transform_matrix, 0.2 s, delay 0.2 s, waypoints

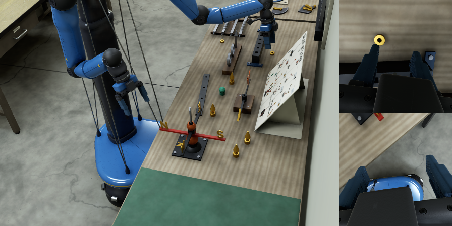R 404 -172 164, 42 6 -91, 3 -100 -5, 94. L 447 655 85, 18 5 -98, 31 -95 1, 52. Base. Camera 1495 -819 1214, -60 45 -66, 66 75 -9
right matrix: 0.907 0.029 0.420 0.404 0.004 -0.998 0.059 -0.172 0.421 -0.052 -0.905 0.164; gripper: 0.094
left matrix: 0.933 0.310 0.183 0.447 0.305 -0.951 0.054 0.655 0.191 0.005 -0.982 0.085; gripper: 0.052
base: 0.000 0.000 0.000

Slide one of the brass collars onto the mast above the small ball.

right matrix: 0.907 0.029 0.420 0.404 0.004 -0.998 0.059 -0.172 0.421 -0.052 -0.906 0.165
left matrix: 0.925 0.342 0.166 0.439 0.337 -0.940 0.063 0.688 0.178 -0.003 -0.984 0.076
base: 0.001 -0.001 0.000
